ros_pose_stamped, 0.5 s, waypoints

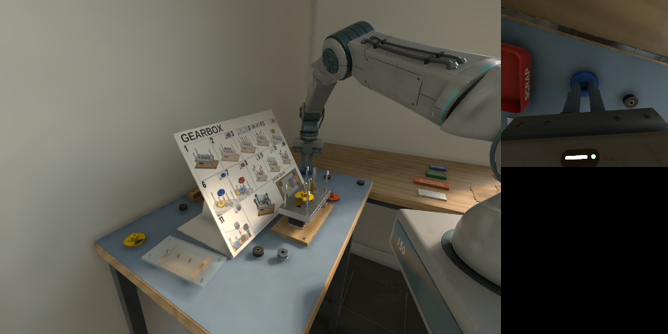R 349 -585 874, 0 0 -100, -100 0 0, 14. Base. Camera 345 320 1231, 24 -90 -37, -97 -25 -1
pose: {position: {x: 0.3487, y: -0.5850, z: 0.8735}, orientation: {x: -0.707, y: 0.707, z: -0.001, w: 0.002}}
gripper: {position: 0.0137}
base: {forward: 0.0000, left: 0.0000, turn_left: 0.000}

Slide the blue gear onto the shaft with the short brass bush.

pose: {position: {x: 0.3498, y: -0.5692, z: 0.9085}, orientation: {x: -0.707, y: 0.708, z: 0.002, w: 0.001}}
gripper: {position: 0.0000}
